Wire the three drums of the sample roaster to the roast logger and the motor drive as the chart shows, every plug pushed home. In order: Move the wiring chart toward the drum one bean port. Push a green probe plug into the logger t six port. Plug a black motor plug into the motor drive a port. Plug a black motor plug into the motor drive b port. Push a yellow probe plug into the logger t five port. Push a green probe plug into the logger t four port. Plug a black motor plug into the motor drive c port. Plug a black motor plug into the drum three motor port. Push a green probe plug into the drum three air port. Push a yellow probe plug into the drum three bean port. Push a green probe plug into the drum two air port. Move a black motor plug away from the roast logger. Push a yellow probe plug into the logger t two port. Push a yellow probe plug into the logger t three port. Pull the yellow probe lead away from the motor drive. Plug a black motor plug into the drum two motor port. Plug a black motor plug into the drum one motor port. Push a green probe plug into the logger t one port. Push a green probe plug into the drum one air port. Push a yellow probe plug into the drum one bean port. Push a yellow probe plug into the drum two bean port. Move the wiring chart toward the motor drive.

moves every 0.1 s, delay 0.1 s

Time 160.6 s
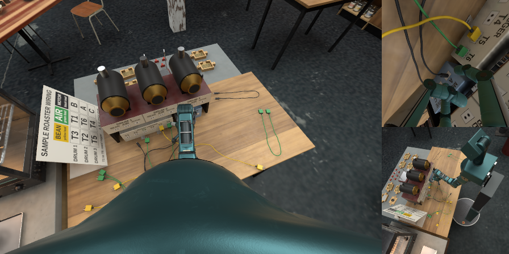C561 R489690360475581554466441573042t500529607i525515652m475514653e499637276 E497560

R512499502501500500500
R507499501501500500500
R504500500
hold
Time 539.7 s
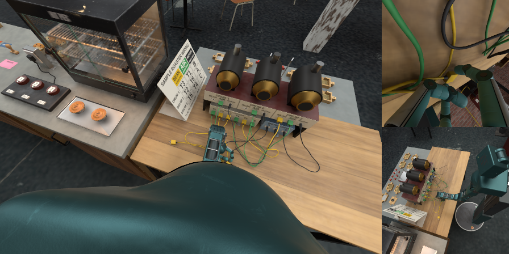C561 R547709311548575455556434449043t500530606i526515652m474515652e512640266 E519560

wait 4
Ri492496502m508496502
Ri484491494m515491494
Ri483490492m516491492
Ri484491491m516491491
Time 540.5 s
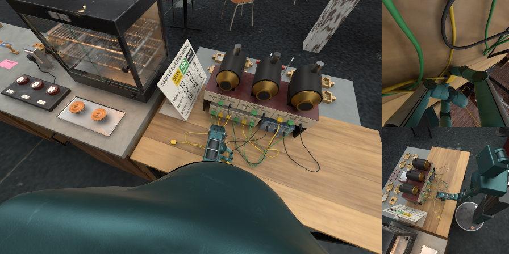C561 R547709311548575455556434449032t500530606i518511651m482511650e512640266 E519560

Ri484491491m516491491
Ri484491491m516491491
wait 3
R501496499
R502492498
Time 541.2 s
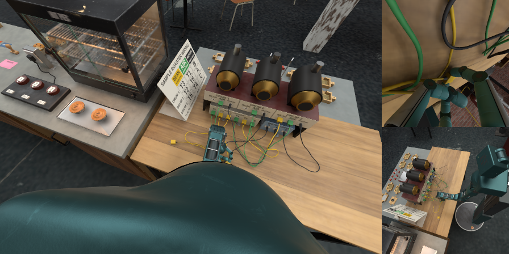C561 R547708311548575455556434449031t500530606i518510651m482510650e512641265 E519560

R505489494500501500500
R510488489500502500500
R516490484500503500500
R520493481500504500500
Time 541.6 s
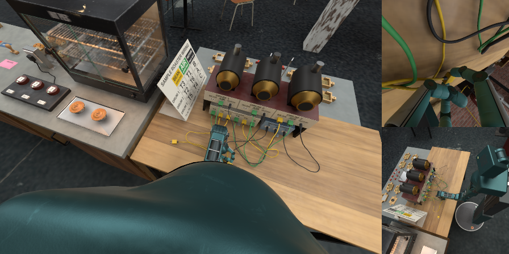C561 R550704308547576455555434448031t500530606i518510651m482510650e512641262 E519560

R522495478499505500500
R524497476499505499500
R524498476500504499500
R523499475500503500500
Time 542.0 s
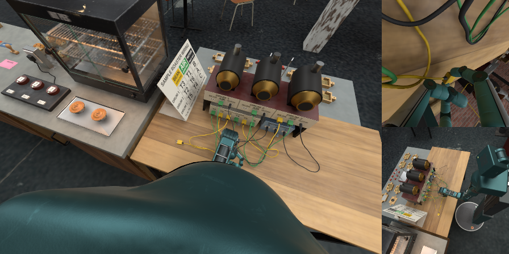C561 R561702297544575451551434444031t500530606i518510651m482510650e513642257 E519560

R523499475500502500500
R522500476500502499500
R519500478
R516500480499501500500
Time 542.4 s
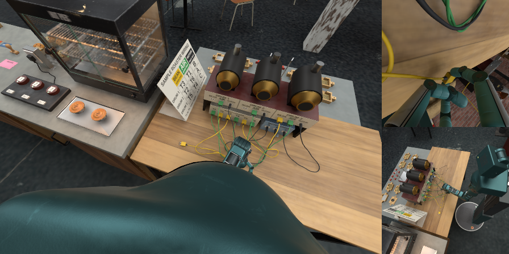C561 R569702288543576450549435442031t500530606i518510651m482510650e514643253 E519560

R513500483499501500500
R511500486
R509500489
R506500492
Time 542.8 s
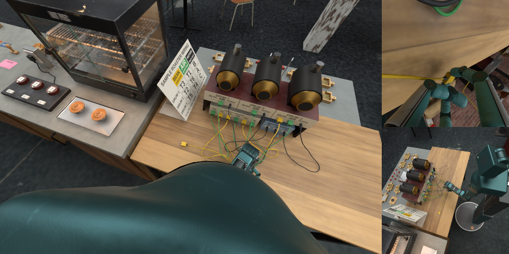C561 R575702281542575449549434442031t500530606i518510651m482510650e514643251 E519560

R504500494
R503500496
R502500498
hold
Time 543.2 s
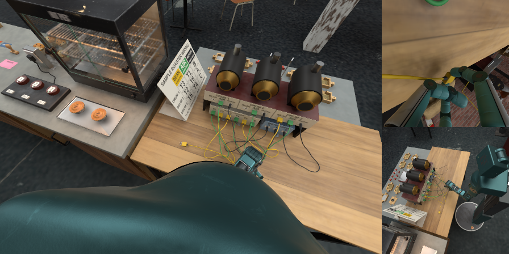C561 R576702279542575449548434443031t500530606i518510651m482510650e514643251 E519560

hold
R497495501500497500500
R494490502499494499500
R490484505499490499500
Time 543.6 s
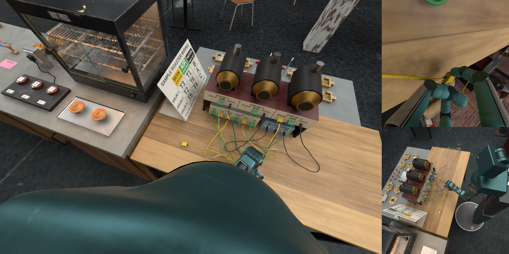C561 R575700279545575451551434445031t500530606i518510651m482510650e513643250 E519560

R486479508498486498500
R480475512498481497500
R476473517497478497500
R474474522497477496500
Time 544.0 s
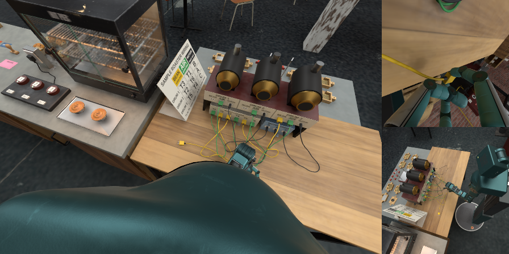C561 R569692284557572460559431458031t500530606i518510651m482510650e508644245 E519560

R474476525497476496500
R473478527498476496500
R472481528498476495500
R472483530499477495500
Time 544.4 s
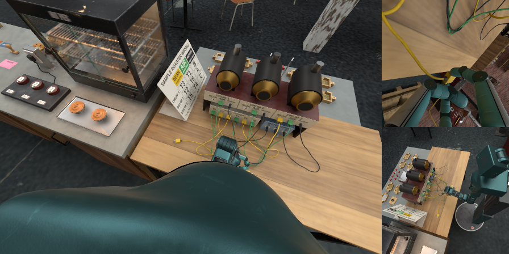C561 R558681295572567481565426483031t500530606i518510651m482510650e505644243 E519560

R472485531500477495500
R473486533500477496500
R474488533500477496500
R475489534500478497500
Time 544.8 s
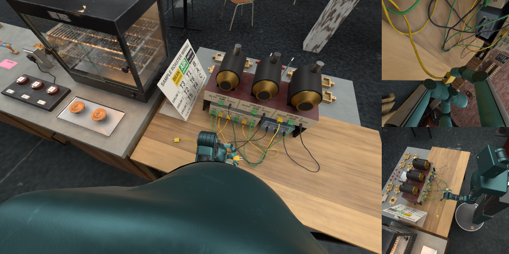C561 R545674311579561510560421508031t500530606i518510651m482510650e505644244 E519560

R476489535500478498500
R477490536501477499500
R477492536501477499500
R477493536500477500500
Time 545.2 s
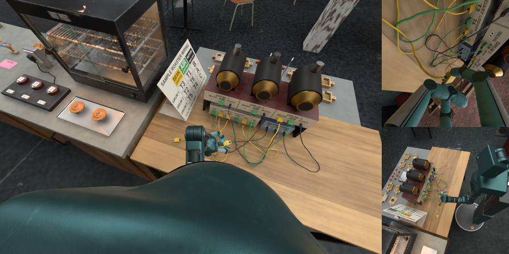C561 R535670327573559535553419526031t500530606i518510651m482510650e505644249 E519560

R478494537500477500500
R479495538500476501500
R481496539499475502500
R484498540497475503500
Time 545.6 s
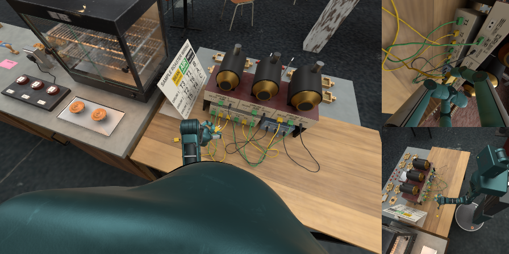C561 R527668341559559555543419541031t500530606i518510651m482510650e504643256 E519560

R488500541495476504500
R493504542493478505500
R498506542491480505500
R503507536491486505500
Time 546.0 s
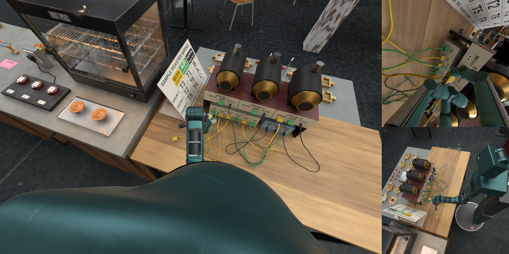C561 R522670361532569565529427562031t500530606i518510651m482510650e506639272 E519560

R506507529492491504500
R507506522495495502500
R506503518497498501500
R505501514
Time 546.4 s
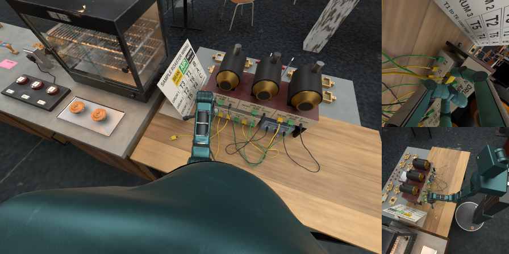C561 R524673371523575562526434571031t500530606i518510651m482510650e509633284 E519560

R504501511
R503501508
R502500505
R501500502
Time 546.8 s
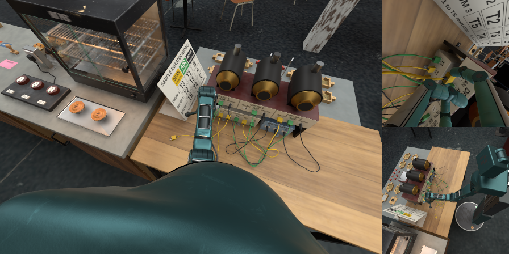C561 R525673375523575562526434571031t500530606i518510651m482510650e510630288 E519560

hold
hold
hold
hold
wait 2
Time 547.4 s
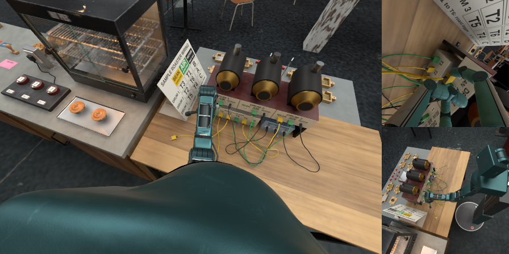C561 R525673375523575562526434571031t500530606i518510651m482510650e510630288 E519560

R502501505502499502500
R505502510503499503500
R505501512
R504500511
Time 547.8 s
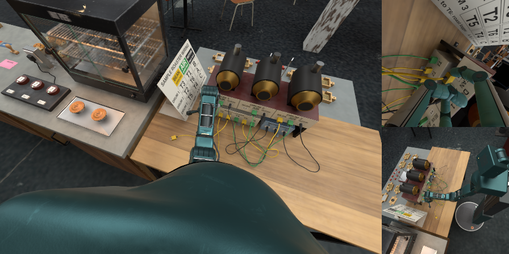C561 R526673379521574564527433569031t500530606i518510651m482510650e511629290 E519560

R503500509
R502500506
R501500504
R502500503
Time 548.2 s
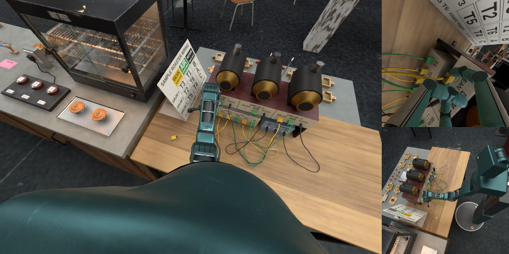C561 R527674382521574564527433569031t500530606i518510651m482510650e512627292 E519560

R502499504
R502500504
R502500505
R503500506
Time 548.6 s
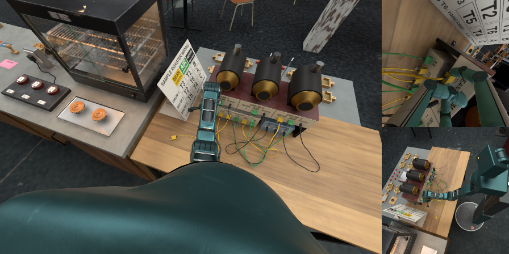C561 R528673383521574564527433569031t500530606i518510650m482510650e512626294 E519560

R503499507
R503500508
R503500508
R504499509501500500500
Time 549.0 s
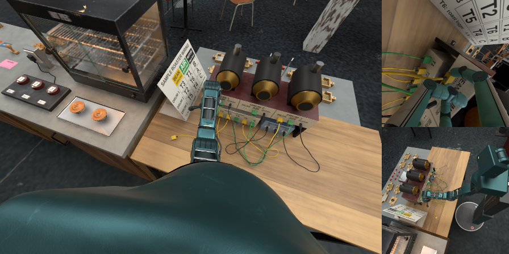C560 R528673385521575563527433570030t500530606i518510650m482510649e513625296 E519560

R504499510
R505499511
R505499513
R505499514
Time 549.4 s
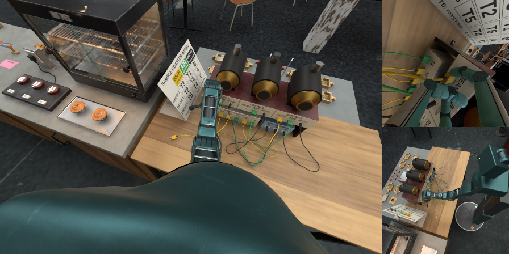C560 R529673386520575563527433570030t500530606i517510650m482510649e513624298 E519560

hold
R504499509
R502499505
R501499501
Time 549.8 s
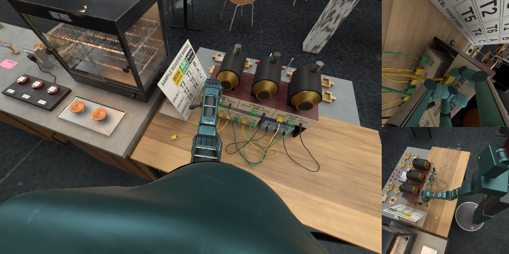C560 R529673386521574564527433569030t500530606i518510650m482510649e513624297 E519560

R501499501
R501499501
R501499501
hold
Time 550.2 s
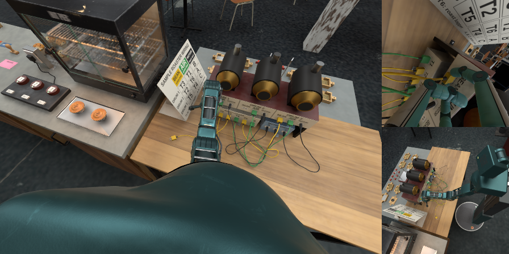C561 R529673385521574564527433569031t500530606i518510650m482510649e513625296 E519560

Ri502501499m498501499
Ri508504498m492504498
hold
Ri508504498m492505498
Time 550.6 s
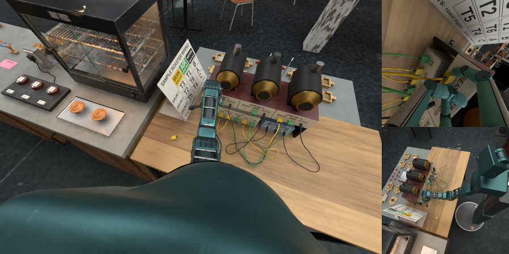C561 R529673386521574564527433569040t500530606i524514648m476514647e513624296 E519560

Ri505503502m495503502
Ri501501503m499500503
Ri498499503m503498503
Ri498499502m502499503
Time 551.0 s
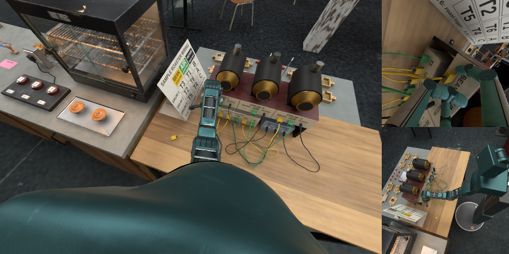C561 R529673386521574564527433569043t500530606i526515651m474515650e513624296 E519560

hold
Ri499500501m500500502
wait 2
R499495498
R498490495
